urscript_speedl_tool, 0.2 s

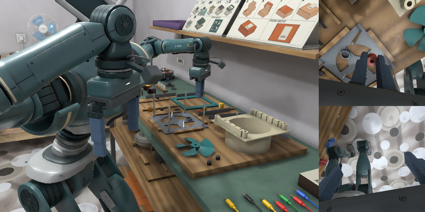R -78 233 497, 0 100 0, -40 0 -92, 110. L 172 343 1144, 1 100 0, -52 1 -86, 16. Base. Camera 1333, 0 33 95, 100 -1 0

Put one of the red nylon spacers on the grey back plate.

speedl(in_tool([0.000, 0.000, 0.000, 0.00, 0.00, 0.00]), a=5) # right
rq_move(0) # right
speedl(in_tool([0.000, 0.000, 0.000, 0.00, 0.00, 0.00]), a=5) # left
rq_move(254) # left
set_base([-0.013, 0.013, 0.07])
